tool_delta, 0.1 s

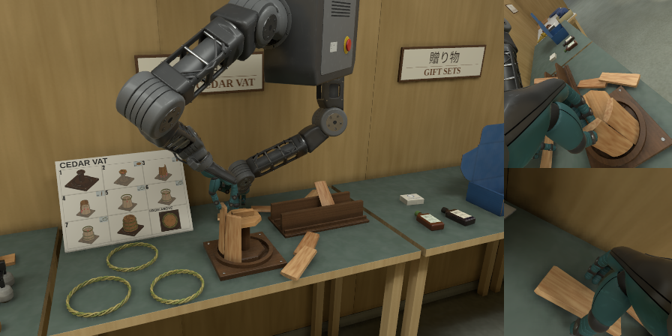R -63 667 1387, 0 100 2, -9 -2 100, 70, tips 15 4 125, 23 89 126, 7 89 125, -10 40 66. L -89 506 1099, -5 100 1, -95 -5 -31, 7, tips 15 -36 123, 23 -59 124, 6 -58 125, -10 -43 56. Base. Camera 692, 0 33 94, 100 1 0

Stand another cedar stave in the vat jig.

R500500506500500499500t500500500i500500500m500501500r501500500 L500500500501499500493t501480492i499509497m499511495r500500500 B500500500
